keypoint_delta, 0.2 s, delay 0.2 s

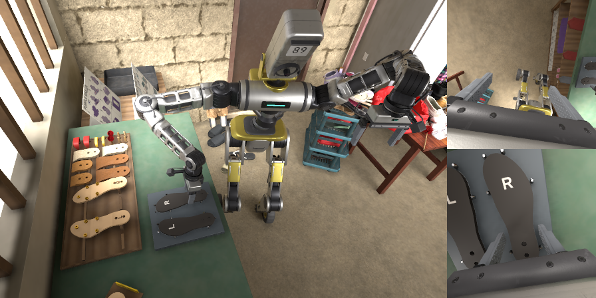R -83 960 645, -13 99 -4, -30 0 95, 65. L 497 557 591, 0 100 0, -100 0 -4, 110. Base. Camera 1787, 5 72 69, 100 -6 0

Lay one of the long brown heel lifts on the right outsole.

R427478509501501501501501501 L500500500 B500500500
